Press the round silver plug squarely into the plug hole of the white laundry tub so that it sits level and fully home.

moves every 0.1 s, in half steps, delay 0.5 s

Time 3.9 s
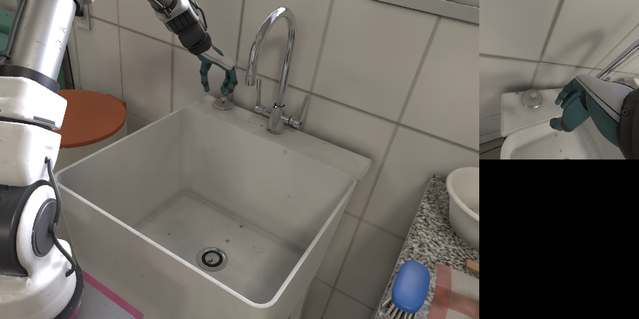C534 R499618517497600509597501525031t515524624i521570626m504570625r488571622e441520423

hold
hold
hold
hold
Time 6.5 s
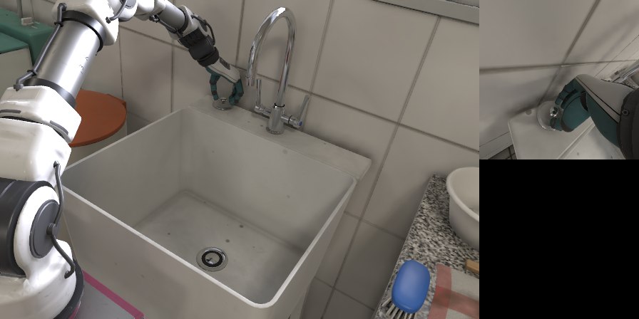C534 R505633535497599512600502509031t515524624i521570626m504570625r488571622e446544441

hold
hold
R499498498
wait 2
R499496498
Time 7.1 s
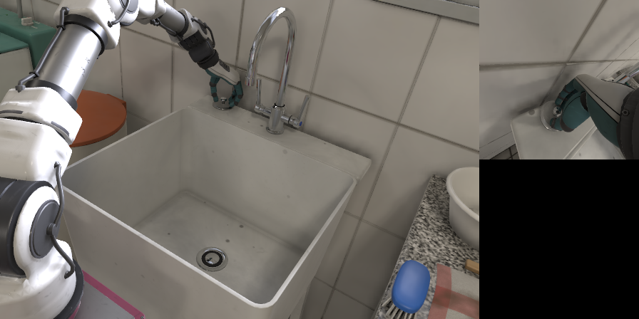C534 R505634536497599512600502509031t515524624i521570626m504570625r488571622e446545442

hold
R499494498
R499492498t500506500i500494500m500495500r500495500
hold
Ri500493500m500495500r500495500
Rt500505500i500493500m500495500r500494500
Rt500504500i500493500m500495500r500495500
Rt500502500m500495500r500494500
Rt500499500i500499499m500495500r500494500
Rm500495500r500494500
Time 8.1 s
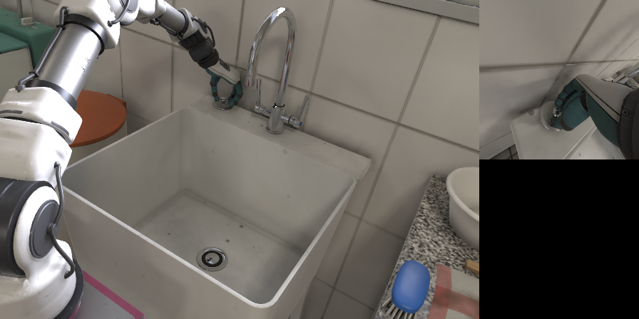C534 R505634536497599512600502509026t515526625i521567626m504567625r488569622e446545442

Rm500494500r500494500
Rt500507498i500495499m500499499r500495500
Rt501513496i500492498m500499498
Rt501516496i499492498
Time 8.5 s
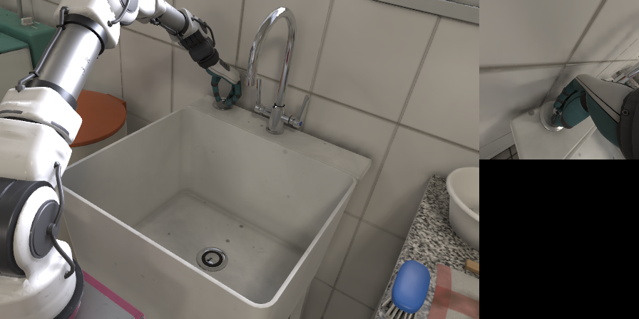C534 R505634536497599512600502509016t515530625i521561627m504560626r488561622e446545442

R500496496t501513497m500497499
R498490487i499492498m500497499
R495484478
R492474462i500491497m501496498
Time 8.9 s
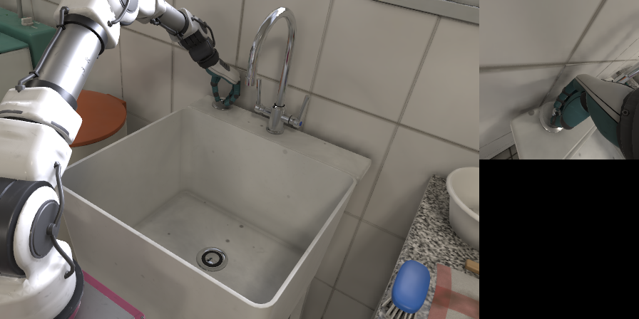C534 R505634536497599512600502509015t515528625i521560625m504556626r488554622e446545442

R492468444
R490464422
R490468404t502512496i499491497
R492482394
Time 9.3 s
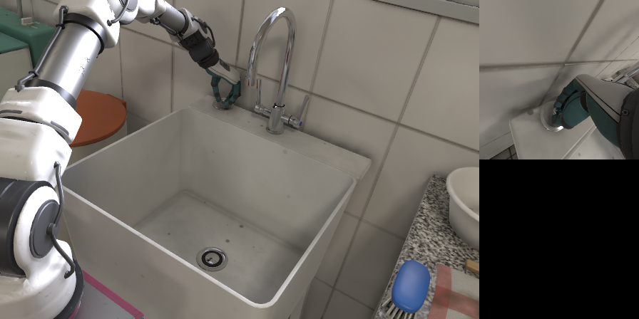C534 R505634535497599512600502509013t514531624i521560626m504558626r488552622e446544441

R496500390t503514496i499490497m500496498
R501524392t503516495i499489496m500495498
R504544402
R508564409
